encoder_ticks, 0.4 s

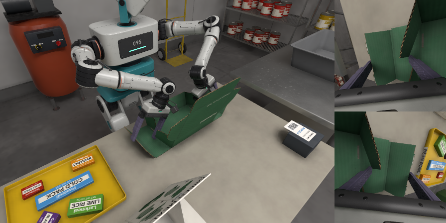R joints 100 20 -113 92 -91 99 72, 462 -199 49, -1 -49 -87, -3 -87 49, 115. L joints 106 24 -121 96 -89 92 67, 470 241 48, 1 50 -87, 0 -87 -50, 115. Torso joints 282. Base. Camera 999 -524 734, -58 49 -65, 64 76 1
3184,2275,767,3099,1015,3171,2865,115,3254,2320,666,3136,1031,3090,2809,115,282,0,0,2048

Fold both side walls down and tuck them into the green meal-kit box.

3179,2401,790,3166,1005,3087,2809,102,3254,2442,684,3175,1028,3013,2738,102,282,0,0,2048
